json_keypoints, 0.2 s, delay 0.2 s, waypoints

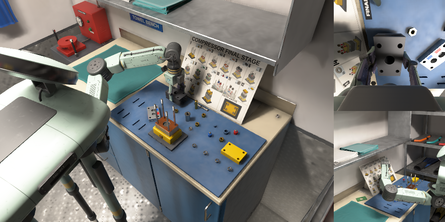R 681 -134 60, 0 0 -100, -96 28 0, 58. Base. Camera -163 -631 912, 59 40 -70, 48 -87 -9
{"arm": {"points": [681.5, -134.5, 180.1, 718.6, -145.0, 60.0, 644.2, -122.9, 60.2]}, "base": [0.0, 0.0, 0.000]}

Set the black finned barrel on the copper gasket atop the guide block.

{"arm": {"points": [614.4, -137.5, 240.1, 647.0, -147.2, 120.0, 581.7, -126.6, 120.1]}, "base": [0.1, 0.3, 0.000]}
